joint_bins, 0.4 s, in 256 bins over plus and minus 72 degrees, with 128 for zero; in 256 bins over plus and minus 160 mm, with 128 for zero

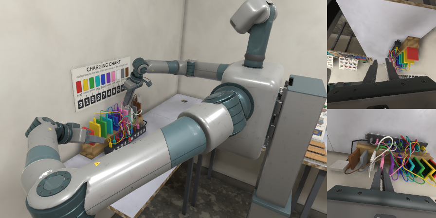R joints 80 31 -79 97 -119 87 -116, 728 -146 214, 39 0 -92, 0 100 0, 7. L joints 61 68 -68 102 -49 62 -56, 547 261 231, 0 -83 -56, 96 16 -24, 30. Torso joints 764. Base. Camera -48 805 733, 44 -80 -41, -86 -50 6

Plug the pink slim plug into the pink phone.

128 128 128 127 128 127 127 0 128 128 128 128 128 128 128 61 128 128 128 128
